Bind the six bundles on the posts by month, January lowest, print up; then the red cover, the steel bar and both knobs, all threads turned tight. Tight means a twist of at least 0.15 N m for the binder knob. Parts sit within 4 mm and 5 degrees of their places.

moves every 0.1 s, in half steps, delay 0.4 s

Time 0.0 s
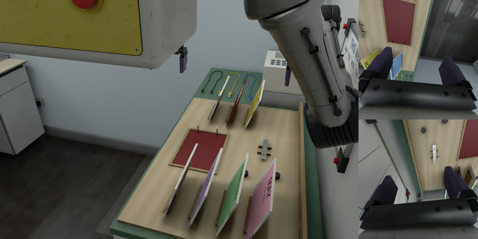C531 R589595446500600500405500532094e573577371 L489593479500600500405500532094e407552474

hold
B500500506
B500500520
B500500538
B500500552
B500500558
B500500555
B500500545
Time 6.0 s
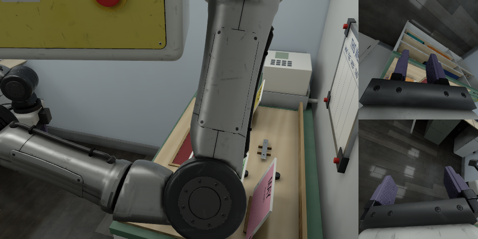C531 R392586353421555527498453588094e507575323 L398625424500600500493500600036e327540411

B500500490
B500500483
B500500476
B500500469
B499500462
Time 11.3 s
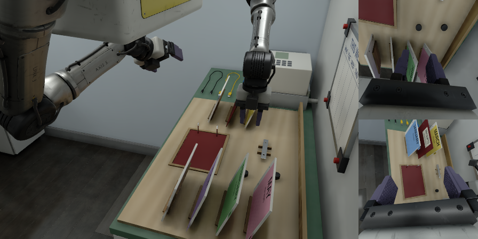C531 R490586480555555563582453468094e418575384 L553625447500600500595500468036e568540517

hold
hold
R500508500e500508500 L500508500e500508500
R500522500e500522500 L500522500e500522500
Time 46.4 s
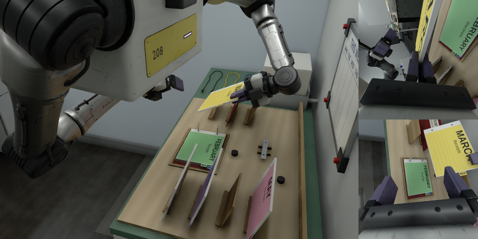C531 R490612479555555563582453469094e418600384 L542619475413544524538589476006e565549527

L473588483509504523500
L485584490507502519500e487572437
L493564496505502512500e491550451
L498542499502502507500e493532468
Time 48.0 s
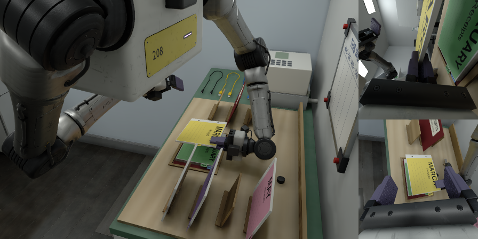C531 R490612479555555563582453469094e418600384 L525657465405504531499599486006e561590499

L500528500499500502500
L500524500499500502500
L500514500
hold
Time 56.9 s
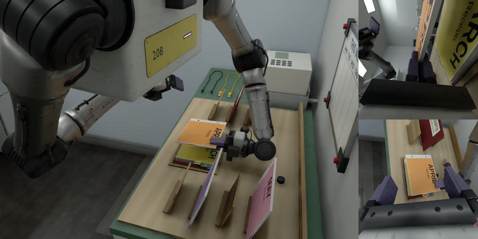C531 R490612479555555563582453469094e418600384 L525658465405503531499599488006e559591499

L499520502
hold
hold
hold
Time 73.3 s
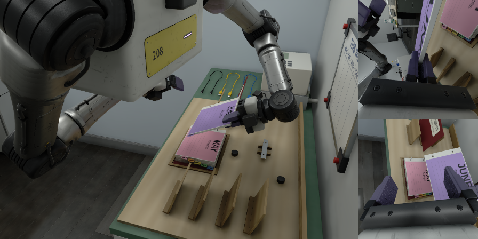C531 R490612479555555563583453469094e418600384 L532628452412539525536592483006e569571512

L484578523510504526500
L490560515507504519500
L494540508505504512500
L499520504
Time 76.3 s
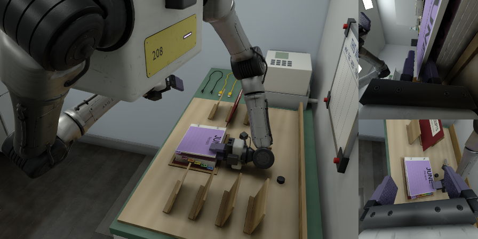C531 R490612479555555563583453469094e418600384 L525665464405503530501600493017e557595494

L510484456498480490500
L525468489494494482500
L536460522492506472500
L537458543493512468510
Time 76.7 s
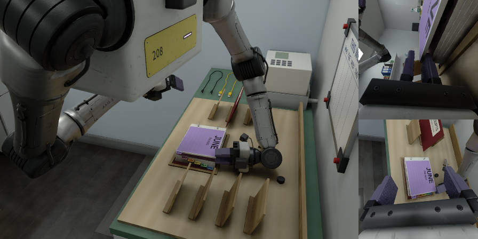C531 R490612479555555563583453469094e418600384 L528665456401503512502600493018e557596493

L537460559494514466500
L541464570496518468500
L541464579498518467500
L545464584498518467500
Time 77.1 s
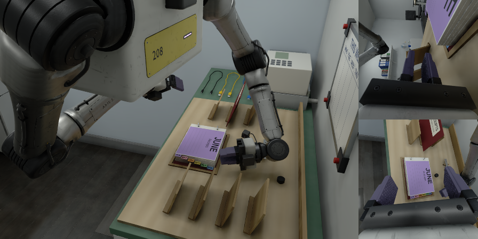C531 R490612479555555563582453469094e418600384 L532659450401517501516598490018e560590500

L544464591498516467500
L543466593500514466500
L541464594498510465500
L540464593495506465500
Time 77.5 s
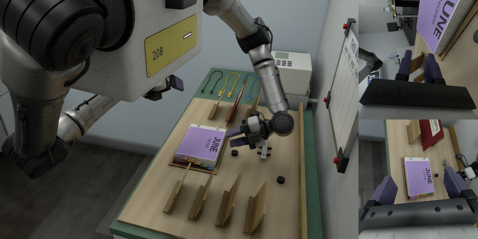C531 R490612479555555563583453469094e418600384 L540652462408538511536592484028e563574514

L537464593492502462500
L534468591492500462500
L534470593491500464500
L534474596490500465500
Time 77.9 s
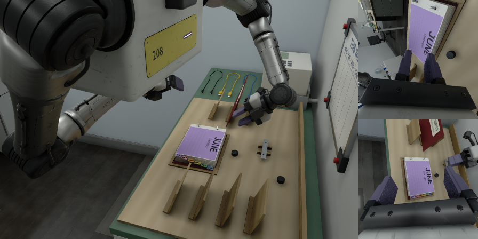C531 R490612479555555563583453469094e418600384 L550643485425563520559577477028e563554527

L532476596490500465500
L530480590491500467500e479424506
L523486569495500475500
L515492544496500483500
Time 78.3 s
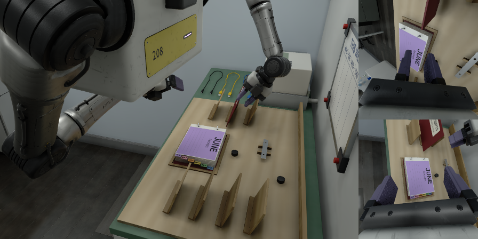C531 R490612479555555563583453469094e418600384 L558636505446583517578556473028e559529535

L506496521
L502498507500498497500
hold
hold
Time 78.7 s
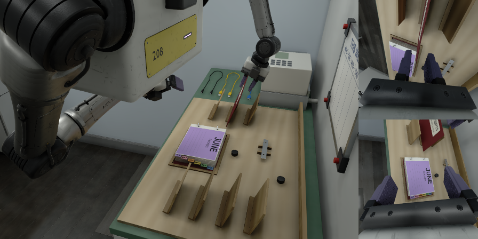C531 R490612479555555563583453469094e418601384 L564631524467594511589535470028e555512536

hold
L494518501
L487536503
L483550504
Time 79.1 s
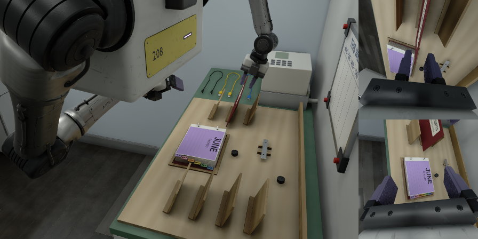C531 R490612479555555563582453469094e418600384 L565631527471595510590531470028e554510536

L484554507500502500472
L486546504
L489534504500500500500
L493518502
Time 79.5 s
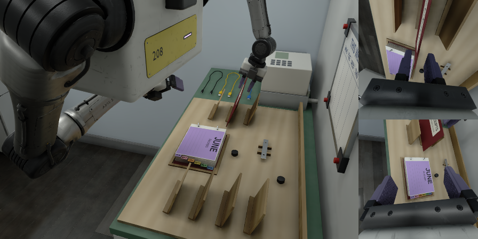C531 R490612479555555563583453469094e418600384 L563636527471595510590531470028e555513536

hold
hold
hold
L506480499
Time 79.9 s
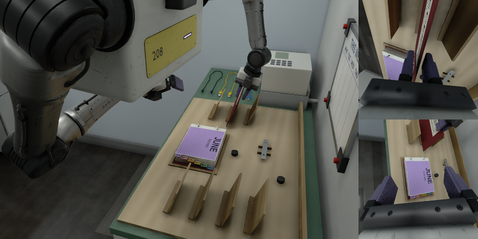C531 R490612479555555563583453469094e418600384 L561645528470595510590531470015e556522536

L511458493500500503500
L515438473502500510500
L515426450506500518500
L511424434508500525500
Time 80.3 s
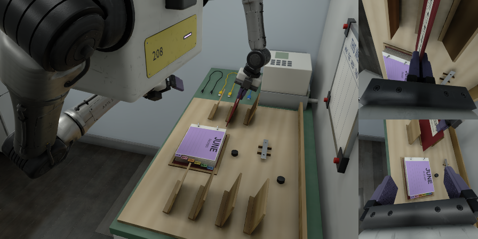C531 R490612479555555563582453469094e418600384 L560645528470595510590531470003e557522536

L506428424508500528500
L498434415508498530500
L492440410509498533500
L481448407509500536500
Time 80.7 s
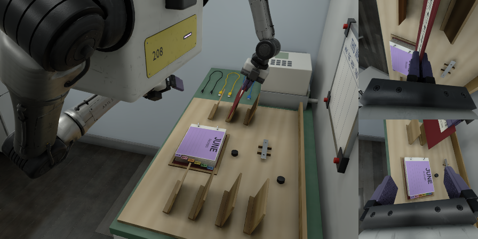C531 R490612479555555563582453469094e418600384 L563631521462591513587540471002e556515536

L471460403509500536500
L458478403508500538500
L447496407506500536500
L440520416507500535500
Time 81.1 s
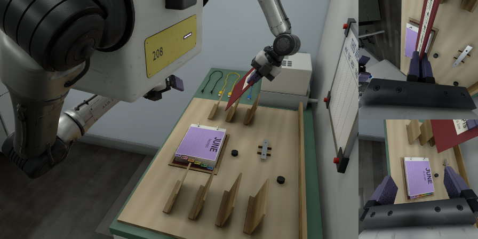C531 R490612479555555563582453469094e418600384 L563617502442579518575561475002e557516536

L435540428507500532500
L434556442507502532500e512608458
L436568455507502529500
L441578464507502526500
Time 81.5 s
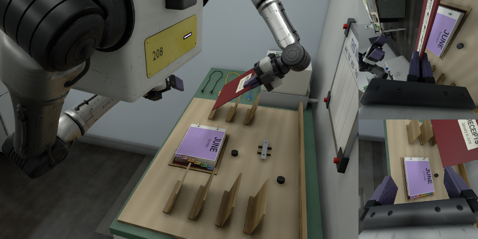C531 R490612479555555563582453469094e418600384 L553613482423560522556580478002e562534533

L445584472507502526500
L450588479508502528500
L456590484508504528500
L463588488508504528500
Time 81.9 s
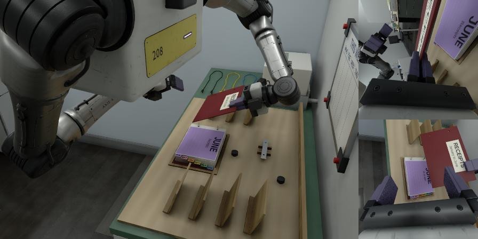C531 R490612479555555563582453469094e418600384 L539626470412539526535592482002e564558524

L472580490508504525500
L484562494507504519500e493550442
L493542499505502512500e509528455
L500520500
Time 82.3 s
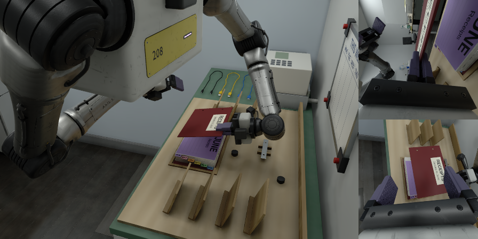C531 R490612479555555563582453469094e418600384 L529646466406517529514598487002e560579512

hold
L499500502
hold
hold
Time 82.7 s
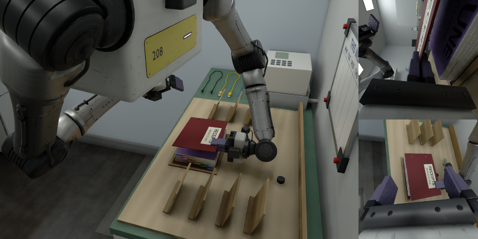C531 R490612479555555563582453469094e418600384 L526658464405503532501600492002e558591499

L500506500502500501500
L500512500
L500516500
L500518500
L500516500
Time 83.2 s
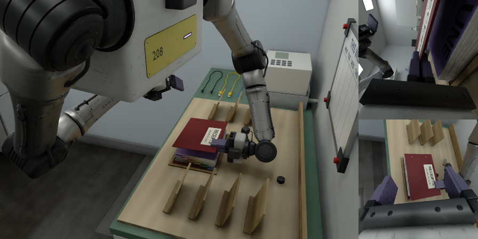C531 R490612479555555563582453469094e418600384 L525658464405504532501600491002e559592499

L500512500
L500506500
L500502500
hold
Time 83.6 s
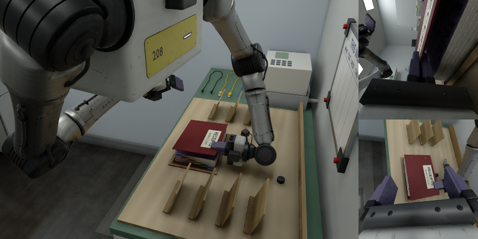C531 R490612479555555563582453469094e418600384 L526662464405503532501600492002e558594496

hold
L500500500500500500515
hold
hold
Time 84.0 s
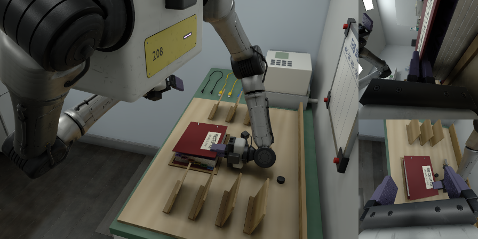C531 R490612479555555563582453469094e418600384 L525663464405503532501600492002e557595495

hold
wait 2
L503500500
L509500492500494500500
L518500481500486500500
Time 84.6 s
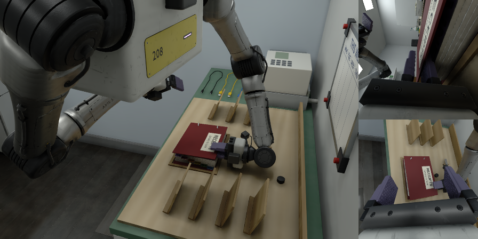C531 R490612479555555563582453469094e418600384 L525663464405503532501600492017e557595495

L518500466500476500500
L512500451500468500500
L504500436500464500500
L499498432500466500500
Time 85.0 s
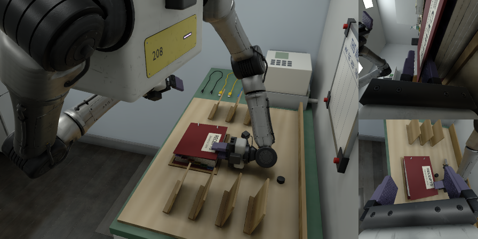C531 R490612479555555563583453469094e418600384 L527663463404503529501600492018e557595495

L509482455499480492500
L520468488500496482500
L532466518500504472500
L534474528500506466517e529444550
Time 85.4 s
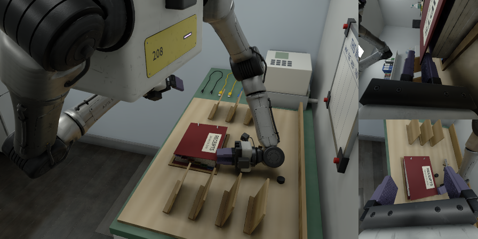C531 R490612479555555563583453469094e418600384 L529663452400503505503600492018e556596494

L537480533499506463500
L542486537499506463500
L545490540499506463500
L546492541499506463500
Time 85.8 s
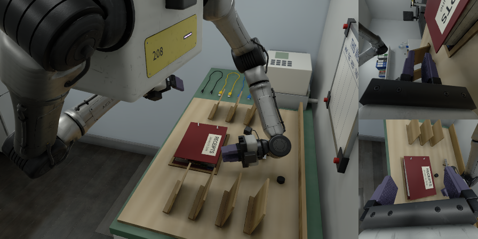C531 R490612479555555563582453469094e418600384 L533658449401516501516598493017e559591500

L548494542497508463500
L549496544497508463500
L551498542497506463500
L551498542497506463500
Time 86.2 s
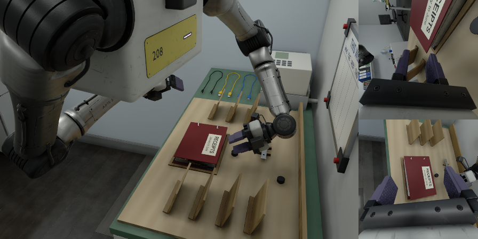C531 R490612479555555563583453469094e418600384 L543655458412546506546588491034e563578510

L551500542497508463500
L552500543494508464500
L551500542494506464500
L551502542494506464500
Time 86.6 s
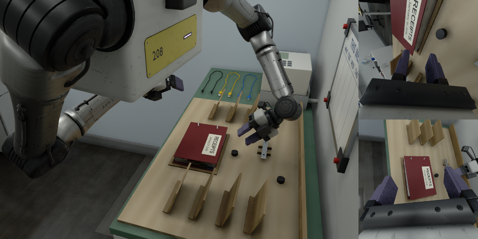C531 R490612479555555563582453469094e418600384 L553654467426567509565574486034e564568518

L549504541494508464500
L549504538492508462500
L549504535491506464500
L544506534491506464500
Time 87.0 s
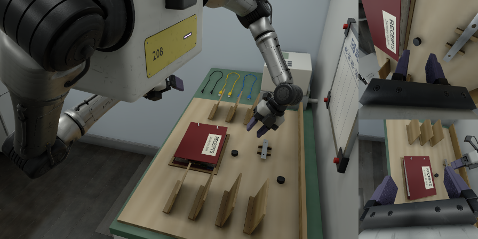C531 R490612479555555563583453469094e418600384 L564654476448585509582553480034e563557525

L538508529493506465500
L531508523492506470500
L521508512492504475500
L511506506496502483500
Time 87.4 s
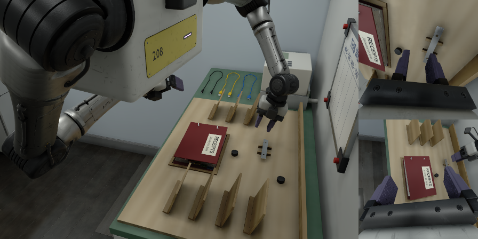C531 R490612479555555563583453469094e418600384 L575655485473596507592527473034e562549529

hold
hold
L502500501
hold
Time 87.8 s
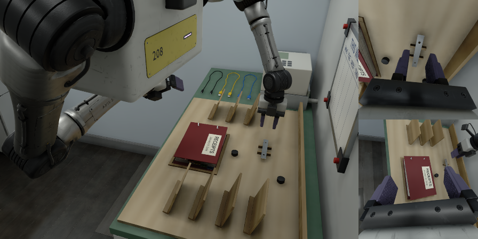C531 R490612479555555563582453469094e418600384 L582656490498600501595502468034e560544532

L500502500
L500514500
L500532500
L498550499498500499500
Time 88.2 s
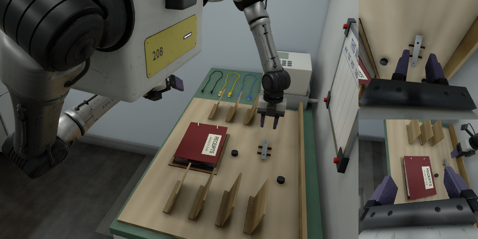C531 R490612479555555563582453469094e418600384 L582657490499600501595501468034e560544532

L498562499
L498560499
L500552500500500500466
L502540501
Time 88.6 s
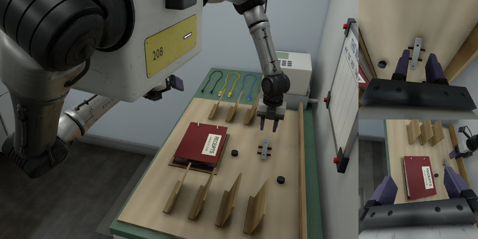C531 R490612479555555563582453469094e418600384 L582661490500600500595501468034e560547531

L500528500
hold
L500504500
L502500501
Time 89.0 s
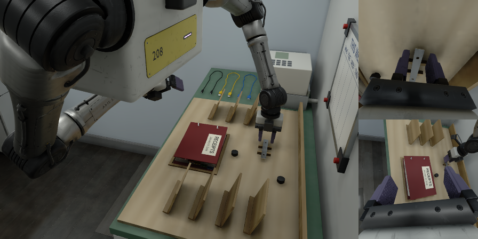C531 R490612479555555563583453469094e418600384 L582674490500600500595500468034e559558527

hold
hold
L497484500500508500500
L493468502500516500500
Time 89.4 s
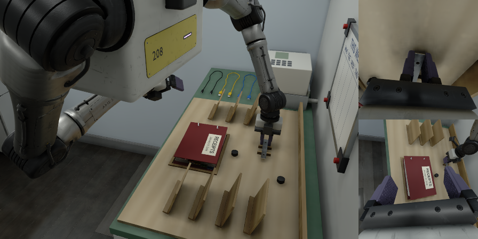C531 R490612479555555563583453469094e418600384 L582677490500600500595500468017e558561526

L486458507500526500500
L477456509500534500500
L468460510500536500500
L461468512500538500500
L457474514500538500500
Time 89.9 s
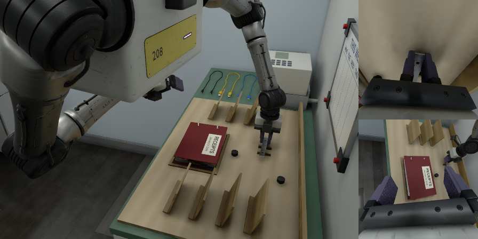C531 R490612479555555563583453469094e418600384 L581673490500600500593500462017e559558527

L457478514500538500500
L457482514500538500500
L456486515499538502500
L456488515499538502500
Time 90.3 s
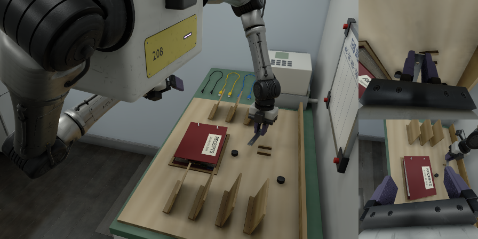C531 R490612479555555563582453469094e418600384 L575665492500600500579500439017e558548531

L454490514500538500500
L454492514500538500500
L453494516500538500500
L454496514500538500500
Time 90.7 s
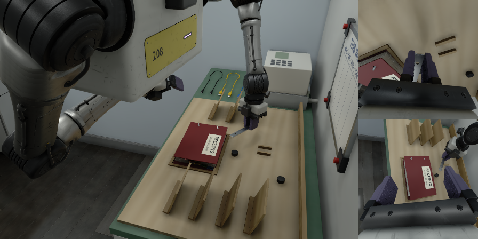C531 R490612479555555563583453469094e418600384 L566661495500600500561500421017e557542534

L454496514500538500500
L456498515500538500500
L457500514502538501500
L460504514502538501500
